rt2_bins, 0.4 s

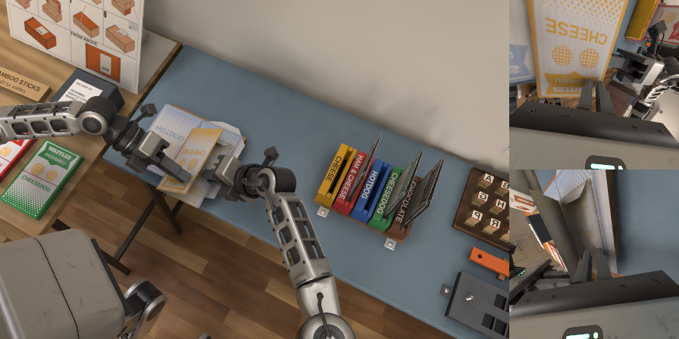R 477 91 42, -16 74 -65, 15 -64 -76, 10. L 428 120 87, 19 -77 -62, 14 -60 79, 8. Base. Camera 254 -224 906, 32 26 -91, 63 -77 0

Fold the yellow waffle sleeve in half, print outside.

0 130 132 142 128 128 128 227 150 160 107 128 128 128 255 128 128 128
